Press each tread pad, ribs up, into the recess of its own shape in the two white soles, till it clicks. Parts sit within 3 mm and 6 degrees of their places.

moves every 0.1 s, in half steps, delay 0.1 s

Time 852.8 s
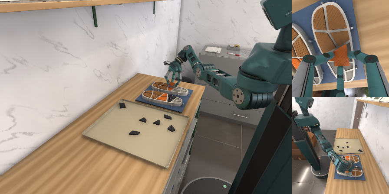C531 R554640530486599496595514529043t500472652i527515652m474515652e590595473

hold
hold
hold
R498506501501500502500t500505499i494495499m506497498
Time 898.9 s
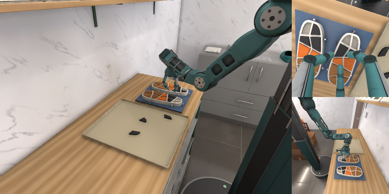C531 R547631491508600501437506423040t500472652i525514652m476514653e573586427

R413496402484486490500
R413498402488486493500
R415500401488486494500
R418504399492486497500
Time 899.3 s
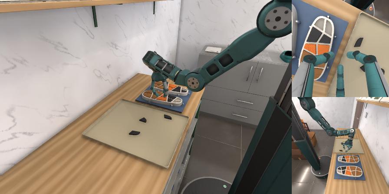C531 R528630469516598491445502417040t500472652i525514652m476514653e562583421

R420504399496488500500
R422508398499492503500
R421512396501494506500
R426522396504502509500
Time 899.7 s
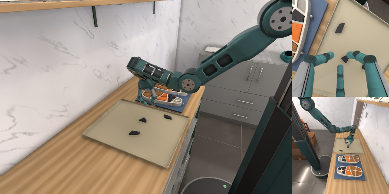C531 R510631447518598490452500412040t500472652i525514652m476514653e552580412

R432530400508510512500
R442538406510518515500
R453542416510520517500
R467538436510518515500
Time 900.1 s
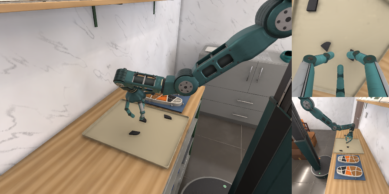C531 R495637425510599495447501415040t500472652i525514652m476514653e545576401

R477528456507514514500
R487516477504510509500
R496508491
R497502499
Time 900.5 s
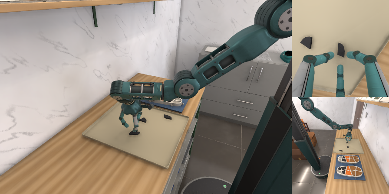C531 R490644415500600500438501421040t500472652i525514652m476514653e543575395

hold
hold
hold
R504516498498500501500
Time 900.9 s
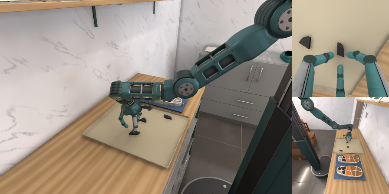C531 R489644414500600500438500422040t500472652i525514652m476514653e543575395

R504534498
R502536499
R500528500
R500524500
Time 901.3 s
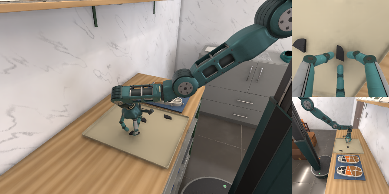C531 R490650414500600499438500422040t500472652i525514652m476514653e542574395

R500518500
hold
hold
R502506499
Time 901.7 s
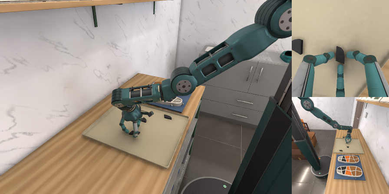C531 R490652414499600500438499422039t500472652i524514652m477514652e540572395

Rt500504500i496498500m504498500
R502506499500498500500
hold
Rt500504500i496498500m504498500
Rt500504500m504498500
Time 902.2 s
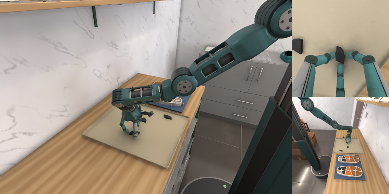C531 R489652414499600500438499421032t500476652i521512652m480512652e541573395

Ri497498500m504498500
Rt500504500i496498500m504498500
Rt500499500i501500500m504498500
Rt500502499i498499499m503499499
Rt500505498i493496497m506496497
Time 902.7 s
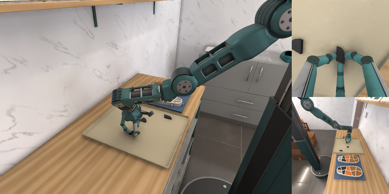C531 R489652414499600500438499421026t500478652i520511652m484510653e541573395

Rt500508497i490494495m508495495
hold
hold
Rm507496497
Ri491495497
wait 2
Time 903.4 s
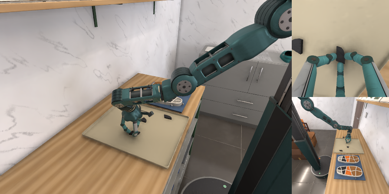C531 R489653414499600500438500421023t500480652i518511652m485509652e541573395

R502486499
R503470501
R507464514498496496500t500504499i494496497m504498498
R520468528496488491500i494496497
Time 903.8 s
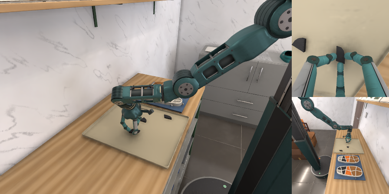C531 R490649415500600500439500421023t500480652i519511652m485509652e543575395

R531462545492482488500i494496497
R542456560489478487500i494495497
R552452571490476489500
R561456575492478493500t500506497i493494496m506497497
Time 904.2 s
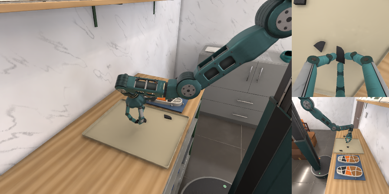C531 R497640425508599494450499413024t500479652i519511652m484509652e548579400

R570466582494486496500i492494496m507496497
R577478587t500507497i491493496
R582486587498508501500i491493496
R585492585500518504500i491493496
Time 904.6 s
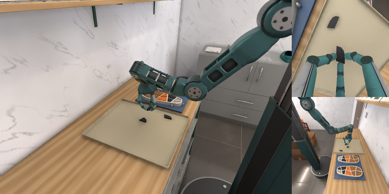C531 R513633443511599491457496410023t500480652i519511652m485509652e558586407

R587498585504524509500i491493496
R589502584505526511500i491493496
R589508579506526513500i491493495
R586514578508526516500t500505498i493494496m505497498
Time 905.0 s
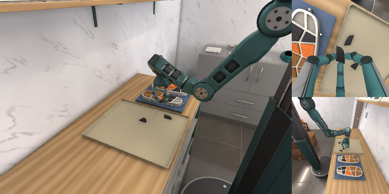C531 R532633462501600491442494419023t500480652i518511652m485509652e570591413

R580522570507522519500t500506497i492493495m506497497
R572528561506514517500t500504499i494495497m504498499
R556530546504506513500i494495497
R537526531505500511500i494494497m504498498
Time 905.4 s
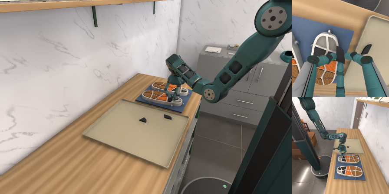C531 R548638477487599496433488427024t500479652i518511652m484509652e583594416

R521518516i494495497
R510508506t500505498i494495497m504498498
Ri494495497
Ri494494497
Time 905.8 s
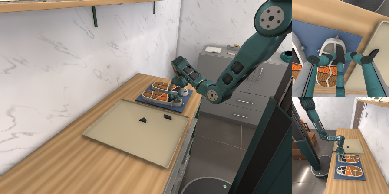C531 R553641480484599497433487427024t500479652i519511652m484509652e587596415

R500500500501500502500i494494497
Ri494494497
Ri494494497
Rt500504498i495495497m503499499
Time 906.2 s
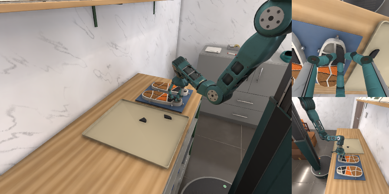C531 R553641480483599498433487427024t500479652i519511652m484509652e587596415

R497506499501502497500t500503499i497496498m501500500
R495512498501504497500t500502499i497496499
R496512500502504499500i497496499
R498512501t500502499i498497499m501500500
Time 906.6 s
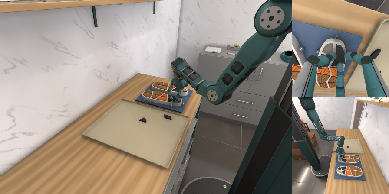C531 R552643480484599499432488428025t500479652i519511652m484509652e587596415

R503508501t500501500i498497499
R505502502i498498499
Ri499498499
Ri499499499m500500499
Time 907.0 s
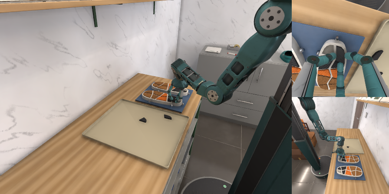C531 R553644480484599499432488428025t500478653i519511652m483510653e587596415

Rt500501500i500499500m500500499
Rt500499500i501500500m499500500
Rt500498500m499501501
Rt500497500i502501500m498501501
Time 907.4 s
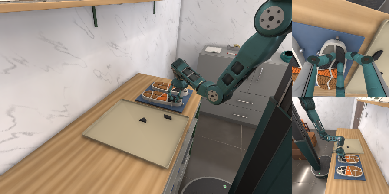C531 R552644480484599499432488428027t500478653i520512653m483510652e587596415

Rt500497500i502501500m497502500
Rt500498500m496502500
hold
hold
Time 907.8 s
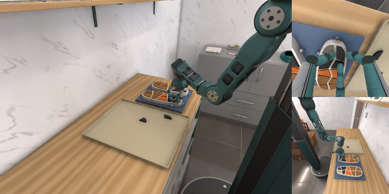C531 R553644480484599499432488428033t500475653i522513653m480512653e587596415

hold
R500488500
R499480498497500499500t500501500i499499500
R497484493489498501500
